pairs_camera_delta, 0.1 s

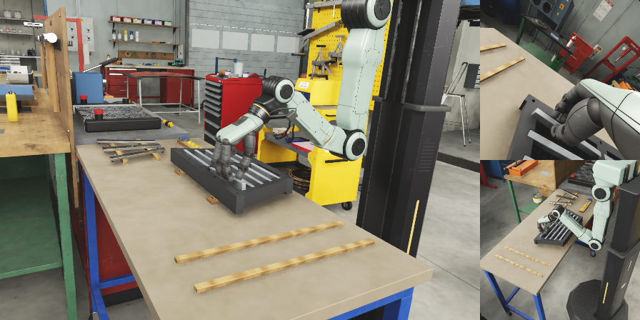R -18 38 1008, -9 97 23, -89 2 -45, 12, tips 19 39 149, 31 70 151, 8 71 150, -13 52 67. Base. Camera 398, 5 -96 -28

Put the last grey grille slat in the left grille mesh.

position x=+1 y=-10 z=-3 grip=+14 thumb thumb_x=+1 thumb_y=-6 thumb_z=+0 index index_x=+0 index_y=+9 index_z=+0 middle middle_x=+0 middle_y=+7 middle_z=+0 ring ring_x=+0 ring_y=-2 ring_z=+6 | base forward=+0 left=+0 turn_left=+0.0
